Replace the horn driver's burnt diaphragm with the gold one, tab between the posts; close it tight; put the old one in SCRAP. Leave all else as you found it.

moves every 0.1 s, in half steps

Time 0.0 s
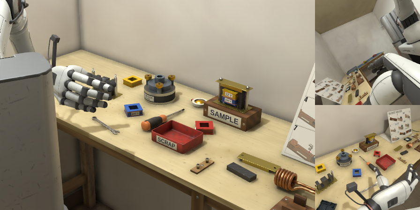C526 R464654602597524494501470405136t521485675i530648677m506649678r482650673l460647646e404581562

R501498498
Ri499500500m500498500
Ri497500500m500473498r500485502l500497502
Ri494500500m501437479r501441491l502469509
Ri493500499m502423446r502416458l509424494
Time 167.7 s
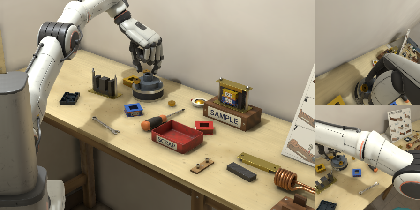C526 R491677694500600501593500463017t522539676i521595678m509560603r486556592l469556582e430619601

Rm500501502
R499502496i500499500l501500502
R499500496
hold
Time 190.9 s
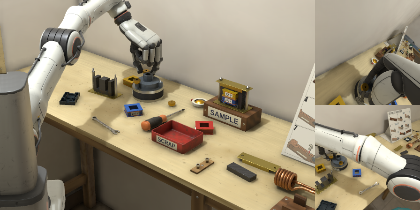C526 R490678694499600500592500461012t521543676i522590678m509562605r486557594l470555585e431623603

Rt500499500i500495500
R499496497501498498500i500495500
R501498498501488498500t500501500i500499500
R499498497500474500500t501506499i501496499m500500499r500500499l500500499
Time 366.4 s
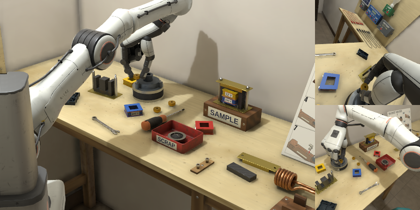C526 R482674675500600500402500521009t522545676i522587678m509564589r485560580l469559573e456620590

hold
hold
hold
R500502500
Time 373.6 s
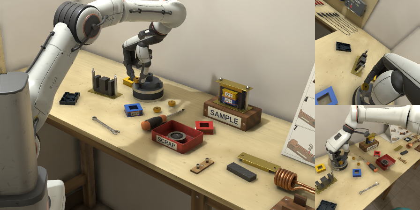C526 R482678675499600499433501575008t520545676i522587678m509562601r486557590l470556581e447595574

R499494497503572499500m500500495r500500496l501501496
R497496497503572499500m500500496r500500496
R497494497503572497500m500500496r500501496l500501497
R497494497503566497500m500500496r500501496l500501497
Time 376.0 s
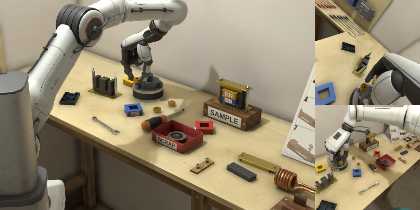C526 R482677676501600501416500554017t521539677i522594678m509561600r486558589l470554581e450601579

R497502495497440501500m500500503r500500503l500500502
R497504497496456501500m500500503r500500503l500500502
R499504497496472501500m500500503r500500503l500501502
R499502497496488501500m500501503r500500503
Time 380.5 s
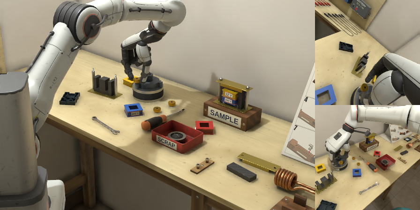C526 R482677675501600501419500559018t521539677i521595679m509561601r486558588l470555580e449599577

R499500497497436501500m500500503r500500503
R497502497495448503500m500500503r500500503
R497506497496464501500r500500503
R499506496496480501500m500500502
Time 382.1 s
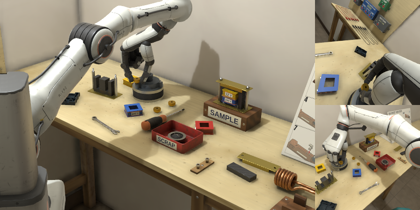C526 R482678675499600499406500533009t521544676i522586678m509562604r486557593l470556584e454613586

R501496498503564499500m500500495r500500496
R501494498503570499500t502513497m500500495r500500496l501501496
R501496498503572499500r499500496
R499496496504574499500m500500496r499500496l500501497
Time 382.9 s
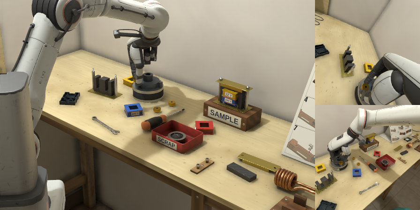C526 R482678675498600499482501598008t521545676i523586678m509562594r486558583l470558575e437583563

R497496497501558496500
R497496497501546498500m500501497r499502498
R497494497503532499500
R499494497501518496500
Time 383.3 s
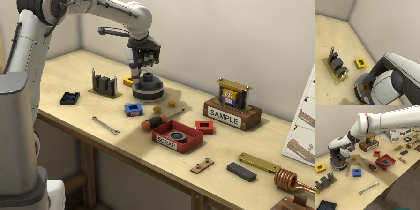C526 R482678675499600500517500598008t520545676i522587679m509563589r486559580l469559573e431579558

Rt503511497m500501499r500502499
R498494499501500498500
hold
hold
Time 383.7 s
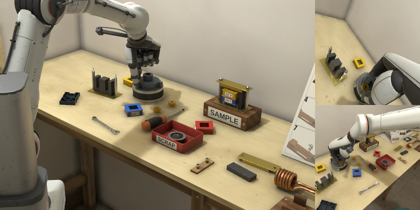C526 R482678675500600500520500598009t521545676i523586679m509564589r486561580l469559573e430579558

hold
hold
R497496497500492500500t502507499i501493498
R497496497500482500500t500501500i500499500
R499496497500466500500t500499500i500501500
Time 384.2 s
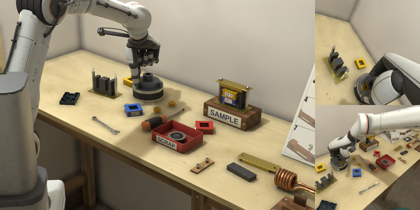C526 R482678675500600500510500600010t521544677i522587679m510564589r486561580l469559573e431579558

R499496497500452500500t500498500i500501500
R501496498500442500500t500498500i500502500
R501496498499432502500t500497500i500502500
R501498498497426501500t500494499i499506499m500500503r500498503l501498503
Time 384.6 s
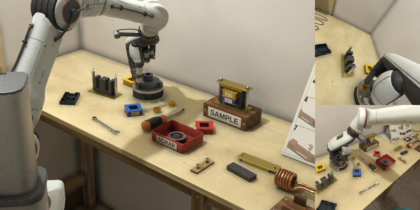C526 R482677675501600500463500593015t521541677i522590679m509564589r486561580l469559573e438584564

R501502498497424501500t500495500m500498510r500497509l500499505
R501502498499424502500t500499500m500499507r500499507l501496506
R501502496499424502500m499499510r500499504l501498507
R499502496497426501500i500499500m499500508r500500503l500500504
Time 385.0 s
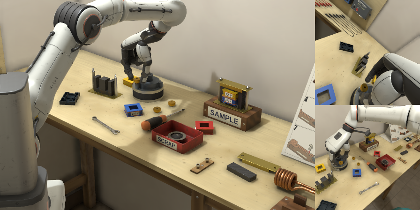C526 R482677675501600502418500558019t521539677i522595678m509562599r486558587l470555580e448597576

R499502497496434501500l500501504
R499502497496444501500r500500503l500500503
R499504497496458501500m500500502r500500503
R497506497496474501500r500500503
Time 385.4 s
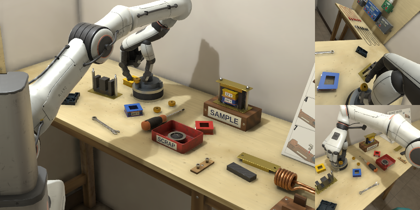C526 R482677676501600502403500523018t521539677i522594678m509562604r486558591l469556584e455615587

R497504497496488501500r500500503l501500501
Rm500500501r500499502
hold
hold
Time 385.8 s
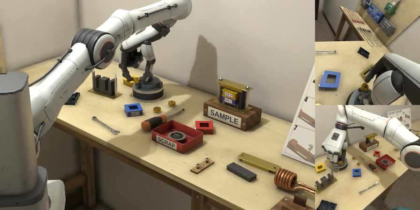C526 R482678675500600500402500520018t521539677i522594678m509562605r486557594l470556585e456619589

hold
Rt500501500i499499500
R499498496500502500500t500505500i500495500
hold
Rt500504500i500495500
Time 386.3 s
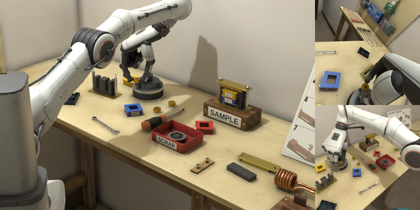C526 R482678675500600500402500521012t521543677i522591678m509562605r486557594l470556585e456619589

R498498499500502500500t500504500i500495500
R498498499500504500500t500499500i500495500
R499498497500516500500i500497500
R499498497502532501500t500505499i500496499m500500499r500500499l500500499
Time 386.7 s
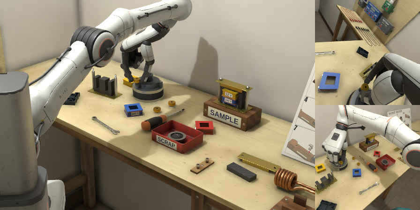C526 R482678675500600499404500526011t521542677i522587679m509562605r486557594l470556585e455616588

R501496498502550501500t501511497i501492497m500500496r500500496l500500496
R501496498502564501500t502515496i502488496m500499495l501500496
R501496498503570499500m500500495r500500496l501501496
R499494497503572499500m500500495r500500496l501501496
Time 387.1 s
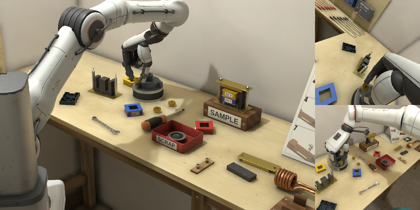C526 R482678675499600498424501565008t521545676i522587678m509561601r486557590l470556581e449599577

R499494497504574499500m500500496r500500496
R499494496504572499500t502513497m500500496r500501496l500501497
R497494495503572497500m500500496r500501496l500501497
R499494497503572497500
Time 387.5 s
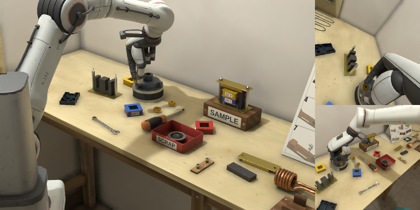C526 R482678675499600499469501595008t521545676i522587678m509562596r486557585l470557576e439586565

R499494497503566497500m500500496r499501496l500501497
R497494497501558498500t503513497m500500496l500501497
R497494497501546498500
R498494499503532497500i502487496m500501497r500502498l500501499
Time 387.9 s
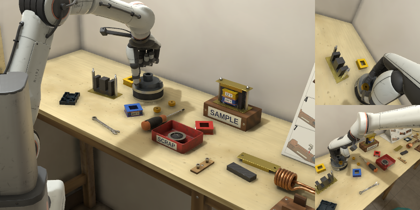C526 R482678675499600499512501599008t520545676i522587678m509562591r486558581l469559573e432580559

R498494499503518497500
R498494499501506498500
Rm500501500r499502499
hold
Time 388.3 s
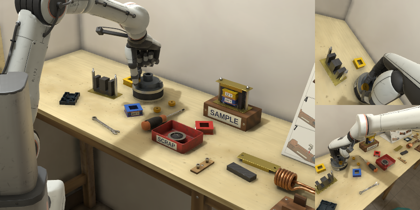C526 R482678675500600500520500598009t520545677i522587678m509564589r486561579l469559572e430579558

R499494497t503510497i501490497
R499496497500494500500t501504499i500496499r500499500
R499496497500484500500t500499500i500501500m500499500r501499500
R499494497500468500500t500499500i500501500
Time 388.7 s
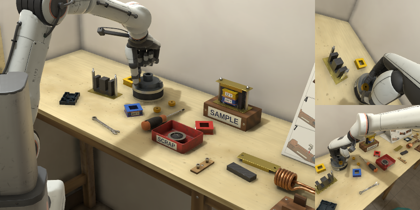C526 R482678675500600500511500599011t520543677i522588678m510563589r486560580l469559573e431579558

R499494497500452500500t500498500i500501500
R501498498500442500500t500498500i500502500
R501498498500432500500t500495500i500505500m500500502r500499501l500499501
R501498498499426502500m500500505r499500505l501497504
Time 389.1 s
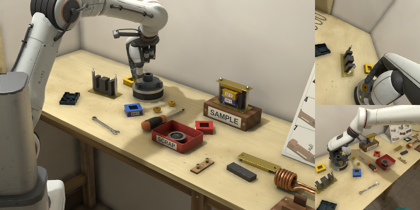C526 R482677675501600500465500594016t520540677i522592678m510563590r486559580l469559573e438584563

R501500498499424502500t501498500i499503500m500499506r499498505l501496506
R501502496499424502500m499499511r500498510l501498507
R499502497497424501500
R499502497497426501500m499501506r500499506l501500503
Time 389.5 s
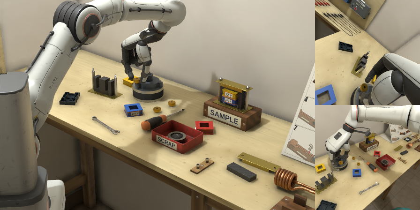C526 R482677675501600501419500559018t521539677i521594678m509561601r486557591l469556581e448597575

R499502497497432501500m500500503r500500503l501500502
R499502496496442501500m500500503r500500503l500500503
R497504497496456501500m500500503
R497506497495472503500l500500502
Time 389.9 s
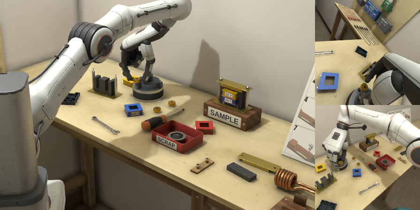C526 R482677676501600502403500524018t521539677i521594678m509561604r486557594l469556584e454614587

hold
R499502496497496501500
hold
hold
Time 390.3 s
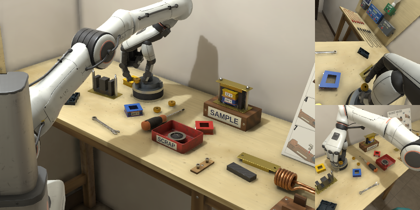C526 R482678675500600501402499520018t521539677i521594678m509562605r486557594l469556584e456619589

hold
Rt500502500i500498500
R498498499498502499500t500505500i500494500
Rt500505500i501494500m499500501
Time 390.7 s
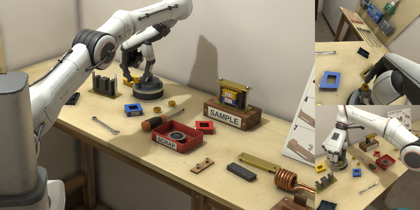C526 R482678675500600500402500521013t521542677i522591679m509562605r486557594l469556584e456620590

Rt500505500i501493500
R499498497501502498500t500505500i501494500
R499498497501504498500t500501499i500497499
R499498497502516501500t500505498i500493497m501500498r500500498l501500499
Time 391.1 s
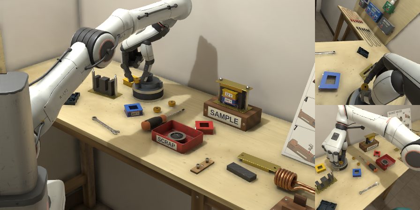C526 R482678675500600500403500524010t521543677i523587679m508562606r486557594l469556584e455618589

R499500497502532501500t501510497i501489496m501499495r500500496l501501496
R499496496502550501500t501513496i501488496r500500496
R499496496502564501500t502513497m500500495r500500496l501501496
R501494498503570499500m500500495r500500496l501501497
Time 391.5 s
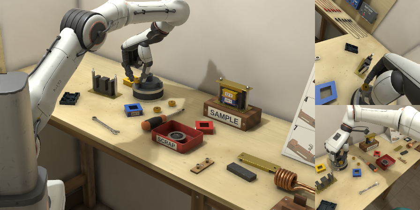C526 R482678675499600499420500560008t519545676i522586678m509561600r486557589l470557580e451603580

R499494497503572499500t504512497r500500496l501501497
R499494496503574499500m500500496r499501496l500501497
R499494496504572499500m500500496r499501496l500500497
R499496497505572497500m500500496r500501496l500501497
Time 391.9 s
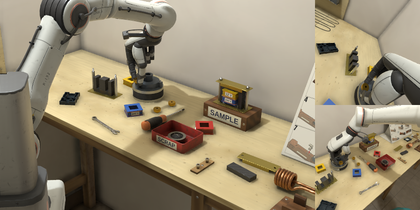C526 R482678675499600499462501593008t520545676i522586678m509562595r486558584l470558576e442588568

R497494497503572497500m500500496r500501496l500501497
R497494497503566499500
R497496497503558499500m500501497r499502498l500501498
R497494497501546498500
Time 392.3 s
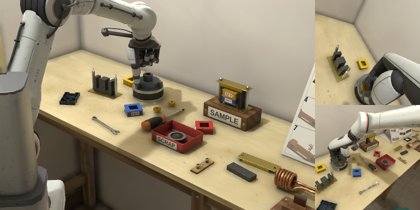C526 R482678675499600500509500600008t520545676i522587678m509562591r486559581l469559573e433581559

R497494497501532498500m500502498r499502499
R497494497501516498500
hold
R498494499501500498500
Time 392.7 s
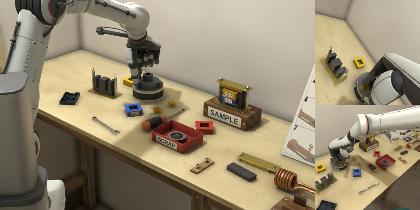C526 R482678675500600500519500598009t520545676i522587678m510564589r485560580l469560572e430579558

hold
Rt503509498i501490498r500501499
R499494497500494500500t501503499i500496499
R499496497500484500500t500499500i500501500r500499500
R499496497500468500500t500499500r500499500
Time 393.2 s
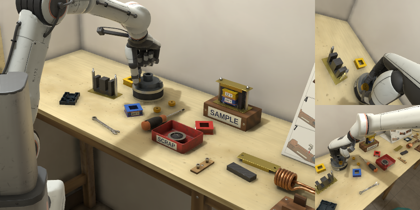C526 R482678675500600500514500599010t520544676i522588678m510564589r486560580l469560572e431579558

R499494497500454500500t500499500i500502500
R501496498500442500500t500498500
R500498500500432500500t500496500i500503500
R501498498499426502500
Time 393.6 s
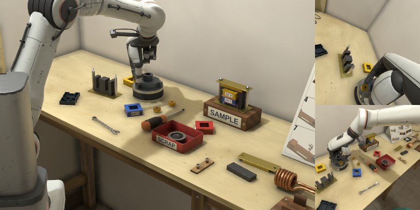C526 R482677675501600500472500596014t520542676i522590678m510564589r486560580l469560572e438584564

R501500498499424502500i500503500m500500503r500499502l500499502
R501500498499424502500t501499500m500498510r500498509l501497507
R499502497497424501500i499501500m500499507r500500507l500498505
R499502497497428501500m499499510r500499505l501498508
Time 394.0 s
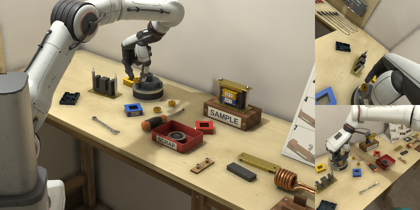C526 R482677675501600501424500565017t521540676i522594678m510562597r486558587l469557578e448597575

R499502497497432501500m499500507r500500503l501499506
R499502497496440501500m499500507r500500503
R499504497496456501500r500500503
R497504495496472501500r500500503l500500501
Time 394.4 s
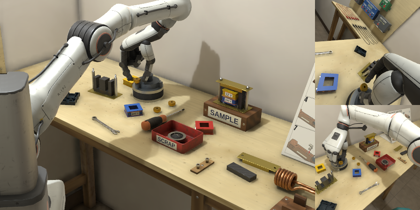C526 R482677676501600502403500526017t521539676i521594678m509562604r486558590l470556584e454614587

R497502495m500500501
R497502497497498501500r500499502
Ri501500500l501500501
Rm499500501
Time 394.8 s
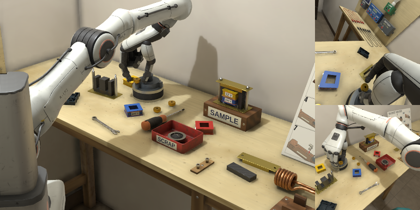C526 R482678675500600501402500521017t521539676i521594678m509561605r486557593l469556584e455618589

Rr500500501
R499498497i500498500
Rt500504501i500494500
hold
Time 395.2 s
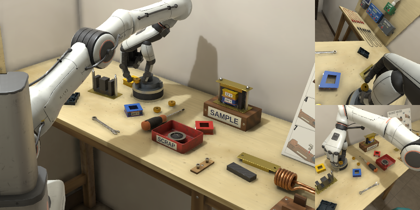C526 R482678675500600500402500521014t521541677i523591679m508561606r486557594l470556585e456619589

Rt500504500i500493499
R499498497500502500500t500506500i501494500
Rt500506500i500497500
R499496497500502500500t500504499i500497499m500500499r500500499l500500499
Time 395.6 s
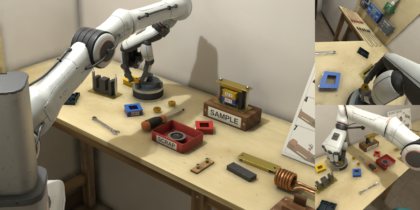C526 R482678675500600500402500522009t521544678i523587679m508561606r486557594l470556585e456618589

R499498497500512500500t501508497i500492497m500500496r500501496l500500497
R499498497500528500500t502512496i501487496m501500495r500500496l501500496
R499496497500544500500t502513496i501488496m501500495r500500496l501501496
R501496498502560501500t502514496i501487496m501500495r500500496l501501496
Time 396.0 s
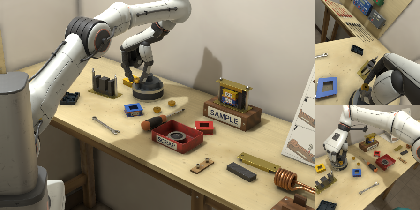C526 R482678675499600498411500545008t520545677i522586678m509562600r486557589l470556581e453610584

R501496498503568499500i502488496m500500496r500500496
R499494497503572499500m500500496r500501496l500501497
R499494497504574499500m500500496r500501496l500501497
R499494496505572497500
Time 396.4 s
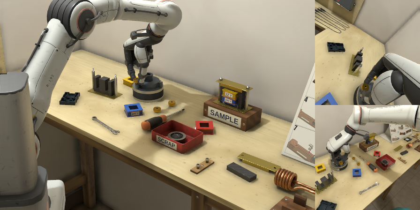C526 R482678675499600499447500585008t520545676i523586678m509562595r486558584l470558576e445592571

R499494496503572497500t503513497m500500496r499501496l500501497
R499494497503572499500m500500496l500501497
R499494497503568499500
R497494497503560497500m500501497r500502498l500501498
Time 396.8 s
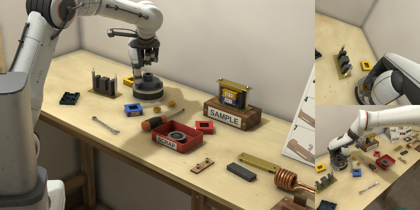C526 R482678675498600499496501600008t520545676i523586678m509562591r486559581l469559573e435582562

R497494497501550496500
R499494497501538496500
R498494499501522498500
R498494499501508498500
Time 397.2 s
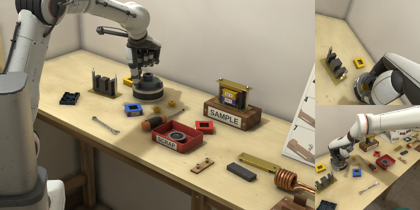C526 R482678675499600500520501598008t520545677i523586678m509563589r486560580l469560572e430579558

hold
hold
hold
Rt503512497m500501499r499501499
R499496497500492500500t502506499i501494499
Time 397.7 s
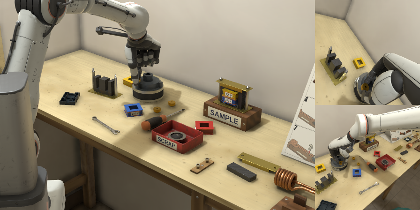C526 R482678675500600500519500598009t520545677i523586678m509564589r486561579l469560572e430579558

R499496497500482500500t500499500i500501500m500499500r500499500
R499496497500466500500m500499501r501499500
R499496497500452500500t500499500i500501500
R499496497500442500500t500498500i500501500
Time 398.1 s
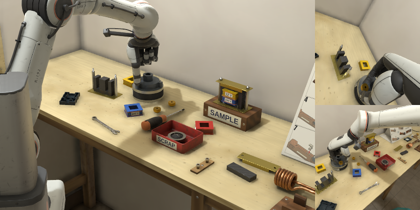C526 R482677675501600500490500599012t521543677i523589678m510563590r486560580l469560572e434581560

R499496497500432500500t500497500i500503500
R501498498499426502500t500495499i499505499m500498504r499500505l500499502
R501500498499424504500t500497500m500499510r499498505l501497507
R501502496499424502500i499503500m500498510r500498510l500498505
